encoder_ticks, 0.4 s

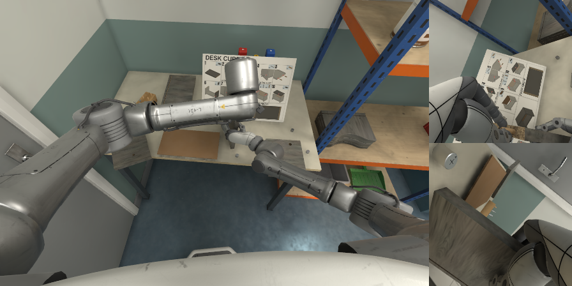R joints 19 34 -52 89 58 16 -111, 678 -129 929, 100 8 0, -8 100 0, 11, tips 16 34 134, 25 61 135, 6 62 135, -11 61 131. L joints 63 12 -70 96 22 -82 39, 633 -140 1092, 28 26 -92, -71 71 -2, 0, tips 17 -40 135, 17 -61 137, 7 -47 72, -11 -45 64. Torso joints 899. Base. Head -5 56. Camera 126 -8 1585, 56 -5 -83, -9 -100 0
2259,2433,1453,3062,2703,2225,787,11,16,34,134,25,61,135,6,62,135,-11,61,131,2765,2183,1254,3138,2293,1113,2492,0,17,-40,135,17,-61,137,7,-47,72,-11,-45,64,899,0,0,2048,1990,2684

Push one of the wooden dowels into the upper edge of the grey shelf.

2257,2433,1453,3063,2704,2225,788,1,21,90,98,19,26,115,5,45,126,-11,53,128,2765,2183,1254,3137,2293,1113,2492,5,16,-34,134,16,-67,136,7,-47,74,-11,-44,65,898,0,0,2048,1990,2684
